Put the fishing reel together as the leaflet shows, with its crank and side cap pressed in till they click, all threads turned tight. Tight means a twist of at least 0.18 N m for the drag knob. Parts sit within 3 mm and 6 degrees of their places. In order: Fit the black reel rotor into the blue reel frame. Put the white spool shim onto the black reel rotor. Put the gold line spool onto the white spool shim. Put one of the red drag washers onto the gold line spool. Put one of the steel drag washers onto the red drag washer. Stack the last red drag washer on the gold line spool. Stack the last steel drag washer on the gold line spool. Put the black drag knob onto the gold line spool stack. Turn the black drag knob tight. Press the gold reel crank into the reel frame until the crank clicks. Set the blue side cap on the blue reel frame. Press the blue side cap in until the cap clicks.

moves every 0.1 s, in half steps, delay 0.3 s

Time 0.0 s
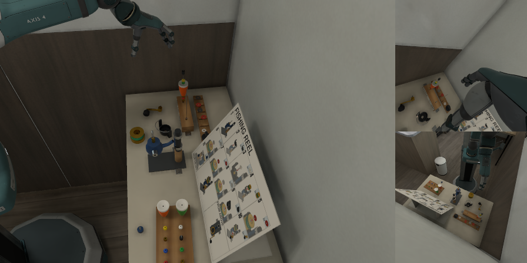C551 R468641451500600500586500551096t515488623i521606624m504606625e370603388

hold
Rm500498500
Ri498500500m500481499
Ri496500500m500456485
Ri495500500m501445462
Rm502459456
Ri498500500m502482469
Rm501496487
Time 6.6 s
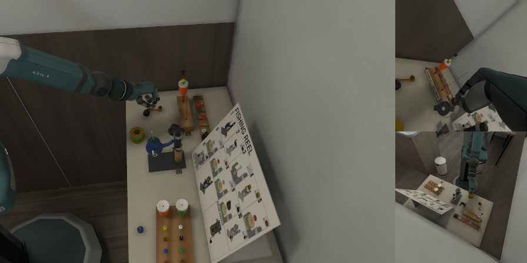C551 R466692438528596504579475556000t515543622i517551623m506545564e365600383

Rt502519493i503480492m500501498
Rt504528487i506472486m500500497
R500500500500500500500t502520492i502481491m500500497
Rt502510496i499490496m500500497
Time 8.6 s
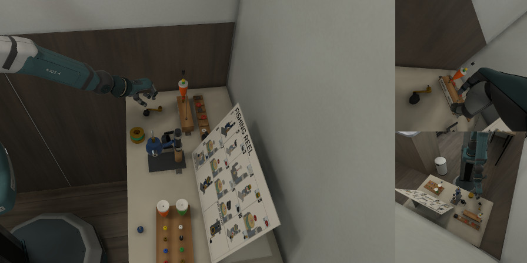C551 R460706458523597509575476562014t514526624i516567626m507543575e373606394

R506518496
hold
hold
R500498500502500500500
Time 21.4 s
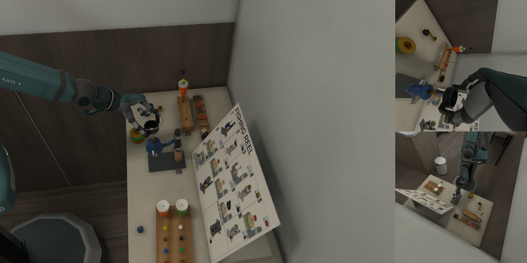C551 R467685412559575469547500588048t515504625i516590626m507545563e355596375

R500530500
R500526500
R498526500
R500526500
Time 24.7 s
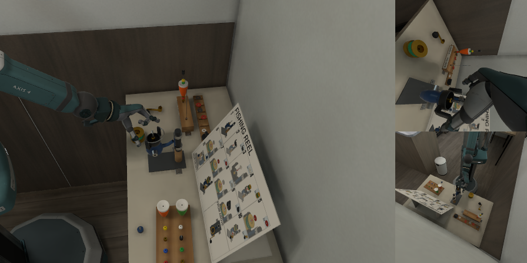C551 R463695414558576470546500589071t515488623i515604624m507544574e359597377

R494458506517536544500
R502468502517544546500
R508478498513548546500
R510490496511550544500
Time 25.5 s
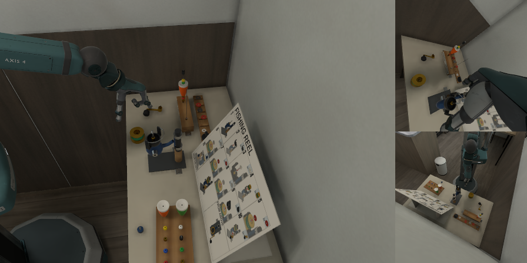C551 R455678418496597477578517560071t515488623i515604624m507544574e358597377

R504562498500518514500
R502560498500510506500
R504548496
R520526492500502500500
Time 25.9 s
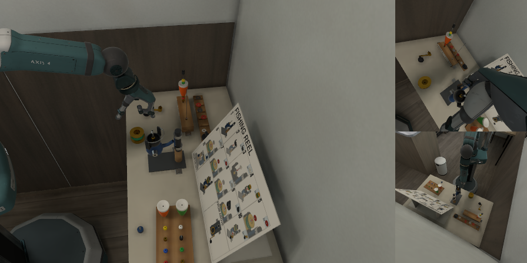C551 R456684417468594486587535536071t515488623i515604624m507544574e369601380

R538510487500504500500
R542502473500508500500
R535498457500510500500
R515498444500512498500
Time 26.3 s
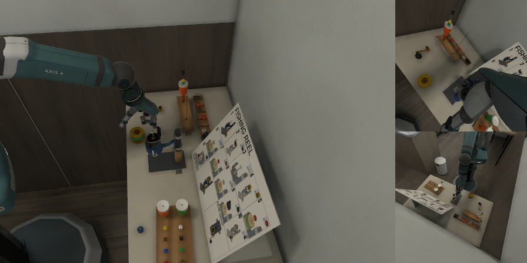C551 R458694416464593487587538531071t515488623i515604624m507544574e375604382

R497500444500512498500
R485498456500508500500
R483500470500504500500
R484500482500502500500
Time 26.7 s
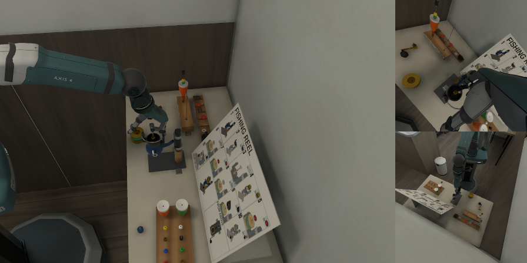C551 R465695408464593490589538525071t515488623i516604624m507544574e379606380

R488500488
R494500494
R498498498
R504492502
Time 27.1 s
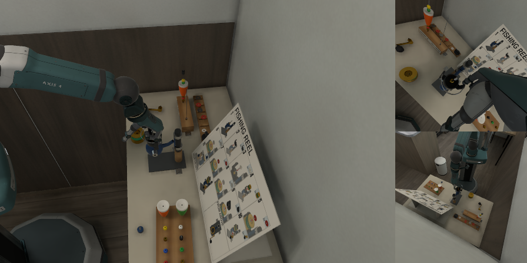C551 R462694401464593492590537521071t515488623i516604624m507544574e375603377

R508484506
R508476506
R506472504
R504480502
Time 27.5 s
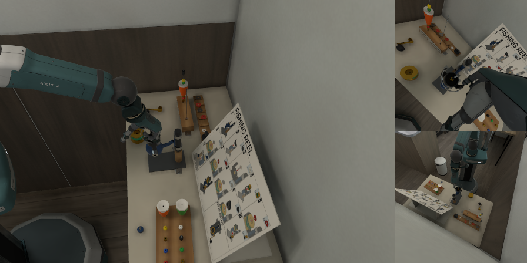C551 R461694400463593492590537521071t515488623i516604624m507544574e374603376

hold
R500500500
hold
hold
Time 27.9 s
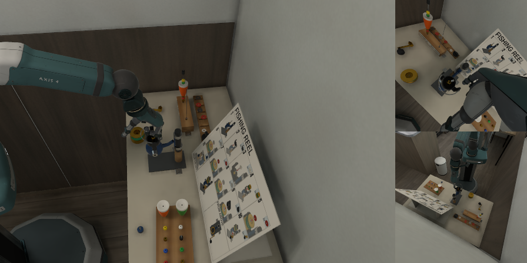C551 R462689401463593492590538521071t515488623i516604624m507544574e374603377

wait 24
R500486500t500504502i500497501
R498468500
R486452496
R478444494
R476450494
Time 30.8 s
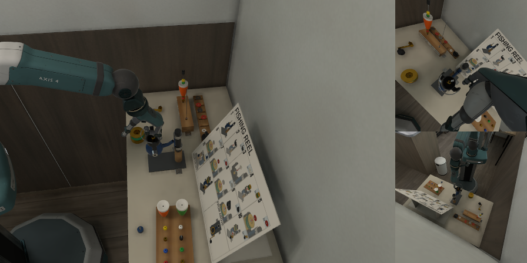C551 R462688401463593492590538521070t515488623i516604624m507544574e374602377

R482466496
R492482498
hold
hold
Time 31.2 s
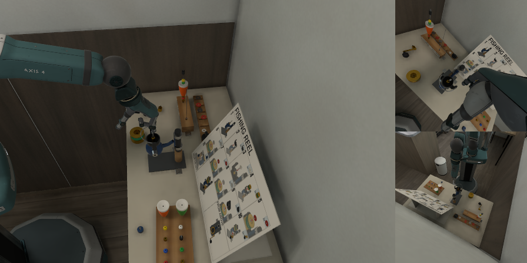C551 R459677400464593492590537521066t515492624i516601625m507544574e368600375

hold
hold
R500502500
Re502494500
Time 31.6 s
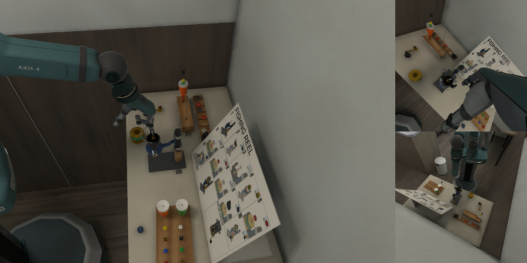C551 R457675400463593492590538521066t515492624i516601625m507544574e366599375

Re502488500
Re504482500
Re504480500
R500502500e506476502
Re508472502
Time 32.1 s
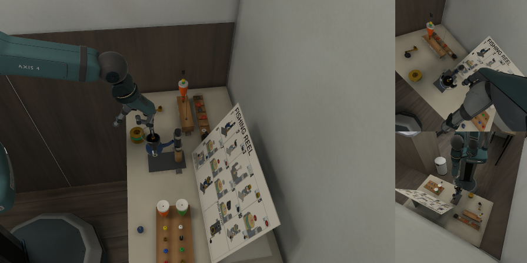C551 R457675400463593492590538521066t515492624i516601625m507544574e367598375

Re508468502
Re510466502
Re510466502
Re512466502
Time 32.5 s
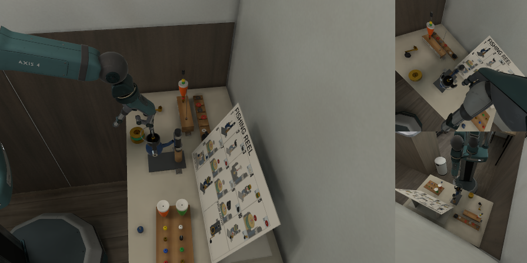C551 R457675400463593492590538521066t515492624i516601625m507544574e368593375

Re512466502
Re512466502
Re514466502
Re514466504
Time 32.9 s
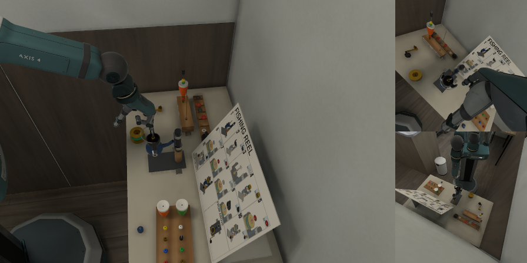C551 R457675400463593492590538521066t515492624i516601625m507544574e370585376

Re516466504
Re516466504
Re516466504
Re516468504
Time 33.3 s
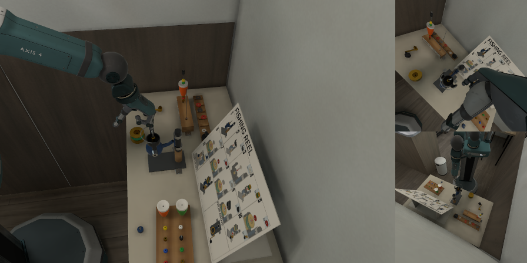C551 R457675400463593492590538521066t515492624i516601625m507544574e373578376

Re516472504
R500498500e512476502
Re510482502
Re508486502
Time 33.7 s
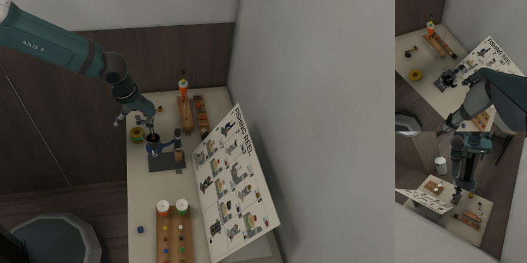C551 R457675400463593492590538521066t515492624i516601625m507544574e377571377

hold
Re504492500
hold
hold
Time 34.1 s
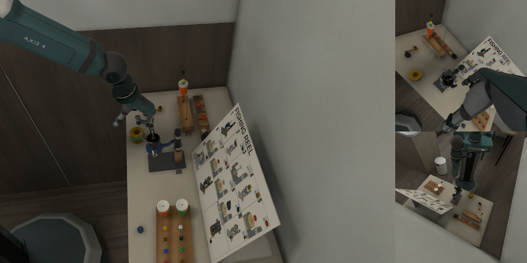C551 R457675400463593492590538521066t515492624i516601625m507544574e380566378

hold
hold
B501500499
B505500491
B512500477
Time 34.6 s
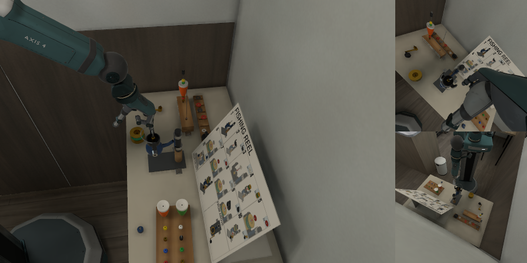C551 R457675400463593492590538521066t515492624i516601625m507544574e380565378

R504500498 B520499461
B527499448
B533498439
R500500500 B536498432
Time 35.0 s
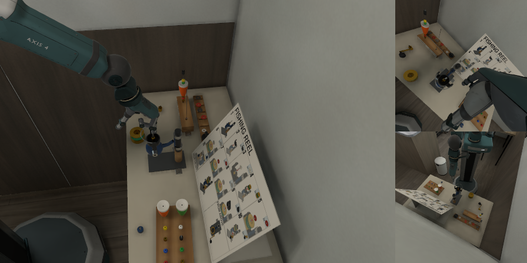C551 R462675395463593493591537517066t515492624i516601625m507544574e383565378

B537498429
B537498431
B535498434
B530498442
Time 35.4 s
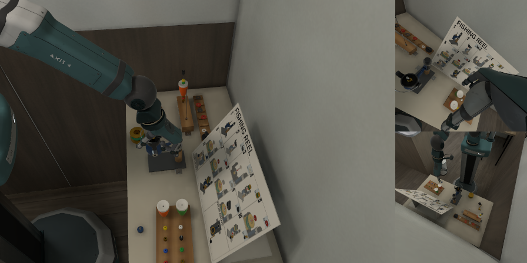C551 R480675374462593500593538499066t515492624i516601625m507544574e397565372

B524499454
B518499468
B509499483
R499498503
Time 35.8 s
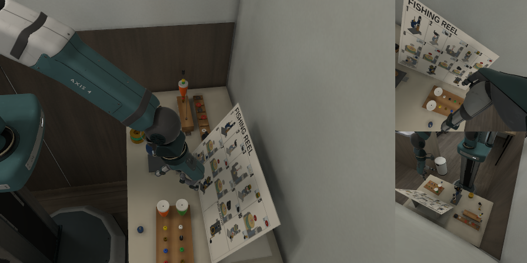C551 R493675350463593508591538481066t515492624i516601625m507544574e412565364

hold
hold
hold
hold
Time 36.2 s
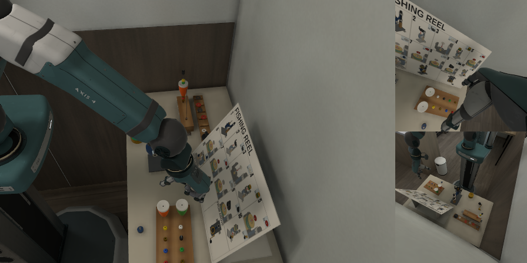C551 R495675345464593509590538477066t515492624i516601625m507544574e416565361

hold
B500500500 E502501
E519508
E547520
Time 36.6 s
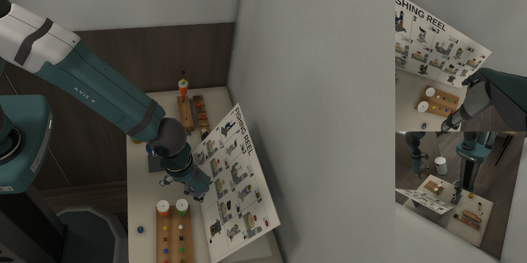C551 R495675345464593509590538477066t515492624i516601625m507544574e416565361

E575531
E589537
E580533
E553522
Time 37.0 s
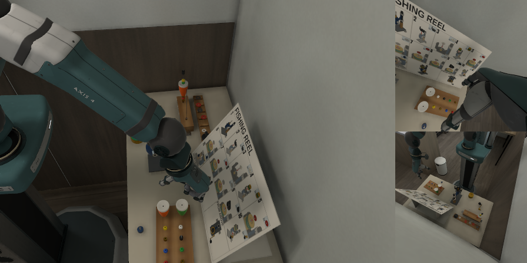C551 R495675345464593509590538477066t515492624i516601625m507544574e416565361

hold
hold
hold
hold
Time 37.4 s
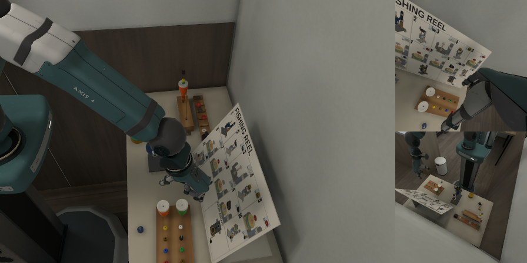C551 R495675345464593509590538477066t515492624i516601625m507544574e416565361

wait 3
Ri500501500
Rt500498499i500502499
Rt500497499i500504499
Rt500496499i500504499
hold
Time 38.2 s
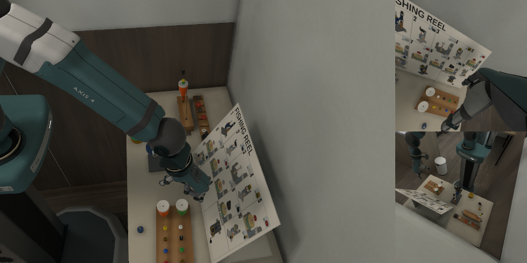C551 R495675345464593509590538477066t515492624i516601625m507544574e416565361

hold
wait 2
R504504518500496500500t500505501i500495501
R508510538500494498500t500512501i500487501
R513518568500488496500t500514501i500488501
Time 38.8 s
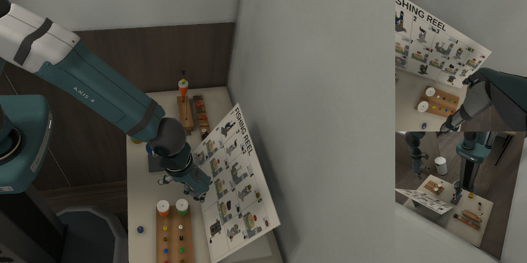C551 R495675345464593509590538477072t515488623i516604624m507544574e416565361

R519524592500484496500t500513500i500492499
R521528610502482494500t500512500i500492499
R521528618502482494500t500504500i500498500
R519530622502480492500t500515500i500486500m500500498
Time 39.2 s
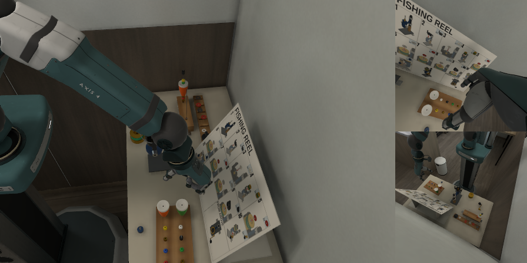C551 R497677353465593507591536482054t515498624i516592626m507544574e417566363

R519532624502482490500t500504500i500496500m499500500
R519536622504484490500t501515499i501485499m500500498
R519538622504484488500t500497500i500502500m500500501
R519542620506484488500
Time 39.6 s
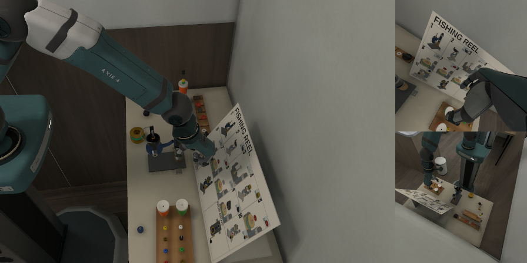C551 R501683377468595503595532496040t515510624i516585626m507544574e422569372

R517546618506486486500
R519552614508488486500
R519558612508488486500t500499500
R521564608510490484500
